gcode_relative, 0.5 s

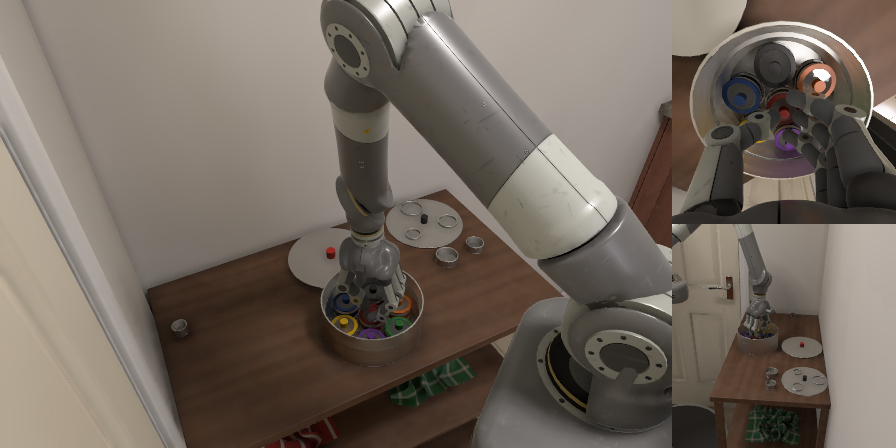R 455 -169 72, -5 0 -100, -97 -25 5, 16, tips 0 -17 175, 30 11 175, 0 23 180, -30 9 175. Base. Camera 125 445 870, 42 -64 -64, -85 -52 -4

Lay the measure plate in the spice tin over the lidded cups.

G91 G1 X9.2 Y-83.6 Z47.7 A0.1 B-0.6 C-0.5 S24.5
M100 (thumb) 0.0 -4.9 1.4
M100 (index) 0.0 7.6 2.2
M100 (middle) 0.0 -2.3 -0.6
M100 (ring) 0.0 9.2 2.2
